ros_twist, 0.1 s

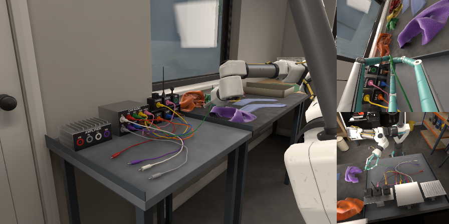R 652 -422 110, 66 -64 -39, -28 26 -92, 6, tips 0 -17 199, 4 3 199, -5 3 199. Base. Camera 88 522 357, 64 -72 -26, -75 -66 0

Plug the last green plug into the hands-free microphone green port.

twist: {linear: {x: 0.133, y: 0.020, z: 0.024}, angular: {x: -0.06, y: -0.08, z: 0.67}}
gripper: {position: 0.005}
thumb: {thumb_x: 0.000, thumb_y: 0.000, thumb_z: 0.000}
index: {index_x: 0.000, index_y: 0.000, index_z: 0.000}
middle: {middle_x: 0.000, middle_y: 0.000, middle_z: 0.000}
cmd_vel: {linear: {x: 0.000, y: 0.000}, angular: {z: 0.00}}
